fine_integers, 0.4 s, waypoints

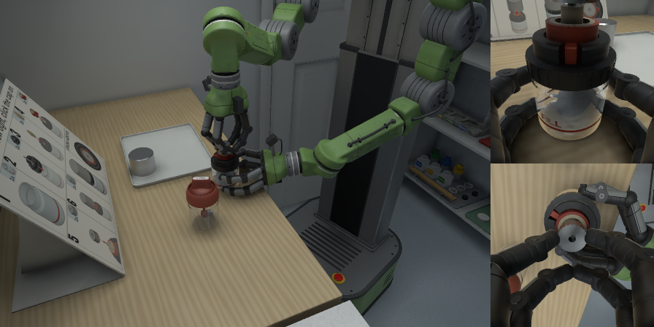R 515 -19 122, 1 0 -100, -99 12 -1, 21, tips 18 -18 146, 18 19 146, -18 7 142, -18 -5 143. L 511 -37 30, 75 -64 -14, -65 -76 0, 57, tips 18 35 145, 18 -39 147, -18 -39 147, -18 35 145. Base. Camera 962 533 571, -55 -61 -58, -74 68 -1
51543,-1894,12187,-20832,23426,-72,2065,1789,-1780,14645,1842,1885,14626,-1842,654,14243,-1842,-549,14255,51086,-3716,3039,19522,-7240,16978,5716,1821,3464,14533,1842,-3852,14673,-1842,-3892,14655,-1842,3529,14521,0,0,0

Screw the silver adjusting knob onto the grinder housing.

52861,-2808,12111,-8496,30197,-30,544,1887,-80,14045,1842,-214,13825,-1842,-185,13894,-1842,301,13855,51135,-3711,2970,19514,-7190,16971,4246,1824,345,13511,1842,755,12889,-1842,839,12848,-1842,-859,12821,-1,7,2
